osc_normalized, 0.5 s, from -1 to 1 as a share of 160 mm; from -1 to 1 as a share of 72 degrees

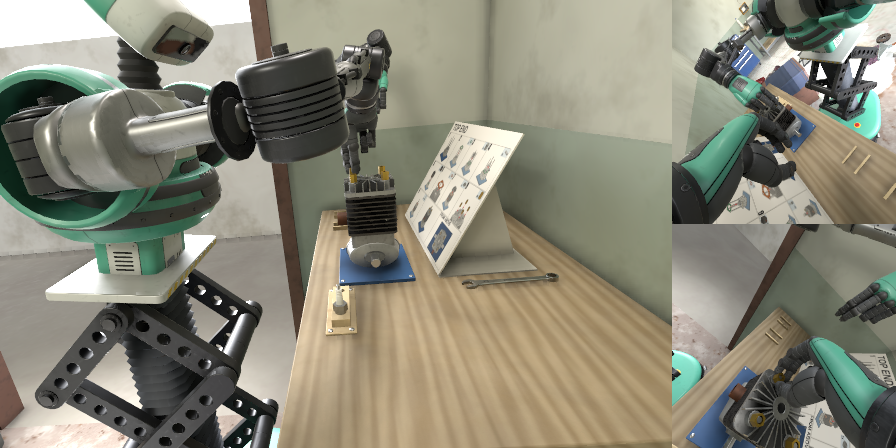R 391 127 212, 0 0 -100, -11 99 0, 4, tips 13 37 123, 24 58 125, 6 55 123, -10 40 60, -21 39 55. L 443 344 283, 0 0 -100, 34 94 0, 20, tips 15 -30 124, 24 -65 126, 7 -64 125, -10 -40 66, -21 -39 59. Base. Camera 373 -680 347, -4 95 -30, 100 1 -9

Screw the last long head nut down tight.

[-0.016, 0.008, 0.016, -0.003, 0.004, -0.747, 1.00, 0.006, 0.009, -0.004, -0.004, -0.009, -0.005, -0.001, -0.008, -0.006, 0.001, 0.007, -0.017, -0.006, 0.004, -0.017, 0.000, 0.000, 0.000, 0.000, 0.000, 0.000, 0.58, 0.000, 0.000, 0.000, 0.000, 0.000, 0.000, 0.000, 0.000, 0.000, 0.000, 0.000, 0.000, 0.000, 0.000, 0.000, 0.000, 0.000, 0.000]
